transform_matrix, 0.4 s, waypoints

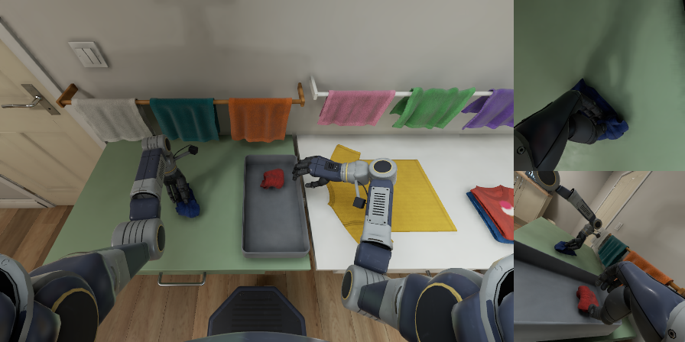R 486 -154 953, 17 44 -88, 33 82 47, 37, tips 15 21 124, 21 73 125, 4 73 125, -13 73 122, -28 76 109. L 467 266 845, -72 -27 -63, -59 -22 77, 2, tips 16 -41 123, 21 -58 126, 4 -58 125, -13 -53 122, -28 -54 109. Base. Head 0 55. Camera 106 0 1558, 57 0 -82, 0 -100 0
right matrix: -0.930 0.326 0.171 0.486 0.368 0.821 0.436 -0.154 0.002 0.469 -0.883 0.953; gripper: 0.037; thumb: 0.015 0.021 0.124; index: 0.021 0.073 0.125; middle: 0.004 0.073 0.125; ring: -0.013 0.073 0.122; little: -0.028 0.076 0.109
left matrix: 0.353 -0.594 -0.723 0.467 -0.936 -0.224 -0.273 0.266 0.000 0.773 -0.634 0.845; gripper: 0.002; thumb: 0.016 -0.041 0.123; index: 0.021 -0.058 0.126; middle: 0.004 -0.058 0.125; ring: -0.013 -0.053 0.122; little: -0.028 -0.054 0.109
base: 0.000 0.000 0.000
head: 0.000 0.961

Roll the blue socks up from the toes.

right index: 0.021 0.072 0.125; little: -0.028 0.075 0.109
left matrix: 0.346 -0.695 -0.631 0.472 -0.938 -0.258 -0.231 0.270 -0.002 0.672 -0.741 0.835; gripper: 0.014; thumb: 0.015 -0.031 0.124; index: 0.021 -0.061 0.125; middle: 0.004 -0.060 0.125; ring: -0.013 -0.061 0.122; little: -0.028 -0.062 0.110
